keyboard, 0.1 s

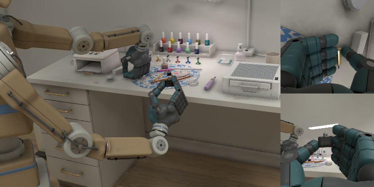R 72 610 1453, 29 -59 75, 92 -3 -39, 31, tips 0 -34 180, 43 23 183, 14 23 183, -14 23 183, -43 23 183. L -104 720 1909, -32 90 30, -67 -44 60, 12, tips 0 50 180, 43 13 162, 14 13 162, -14 13 162, -43 13 162. Camera 719, -3 40 92, 100 9 0

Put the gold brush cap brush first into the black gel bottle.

R> x15 L> x12 thumb 0 -4 -1
